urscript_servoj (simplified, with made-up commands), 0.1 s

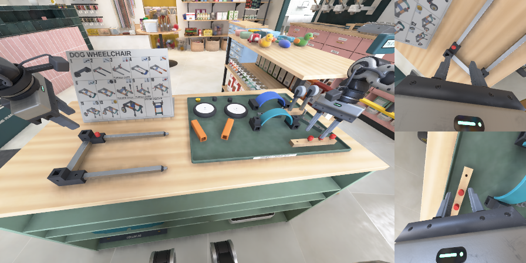R joints 86 72 -86 71 -79 97 -118, 423 -479 73, -13 22 -97, 88 47 -1, 38. L joints 113 69 -101 113 -94 80 -21, 467 309 173, 39 0 -92, -83 -42 -35, 44. Torso joints 279. Base. Head -7 43. Camera 122 -10 407, 72 -9 -69, -12 -99 0
right: servoj([1.5062, 1.2528, -1.5094, 1.2350, -1.3707, 1.6980, -2.0677])
right: rq_move(168)
left: servoj([1.9802, 1.2067, -1.7711, 1.9752, -1.6447, 1.3912, -0.3613])
left: rq_move(152)
set_torso([0.279])
set_base([0.000, 0.000, 0.0000])
set_head([-0.1203, 0.7568])

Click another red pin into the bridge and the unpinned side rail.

right: servoj([1.4560, 1.2508, -1.5192, 1.2329, -1.3690, 1.6375, -2.0816])
set_base([0.000, 0.000, 0.0001])
